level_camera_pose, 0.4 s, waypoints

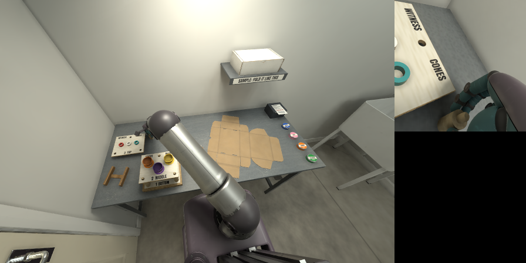R -335 747 578, 0 100 0, -70 -1 71, 19, tips 15 27 124, 24 62 125, 6 61 125, -10 40 64, -21 39 57. Base. Camera 787, 0 78 63, 100 0 0
R416687394500600500430499571019t500500500i500500500m500500500r500500500l500500500 B500500500

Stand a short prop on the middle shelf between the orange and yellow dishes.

R418672391500600500423500564004t501513497i499494498m500493498r500500495l500501496
